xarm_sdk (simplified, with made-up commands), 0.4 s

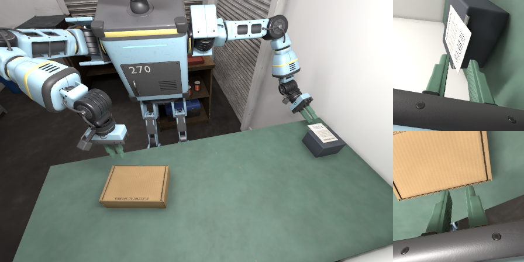R 490 -119 191, 9 -1 -100, -12 -99 0, 20. L 303 767 91, 90 30 -31, -32 -4 -95, 26. Base. Camera 884 132 701, -68 6 -73, 11 99 -1
right.set_servo_cartesian([489.7, -118.8, 190.6, 179.9, -5.0, -7.0])
right.set_gripper_position(158)
left.set_servo_cartesian([303.4, 767.5, 90.7, -108.3, 3.6, -72.7])
left.set_gripper_position(201)
base.move(0.0, 0.0, 0.0)

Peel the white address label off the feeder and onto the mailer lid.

right.set_servo_cartesian([489.9, -118.9, 190.4, 179.8, -5.0, -7.0])
left.set_servo_cartesian([328.8, 768.4, 76.0, -104.7, 3.2, -72.5])
base.move(0.0, -0.1, 0.0)
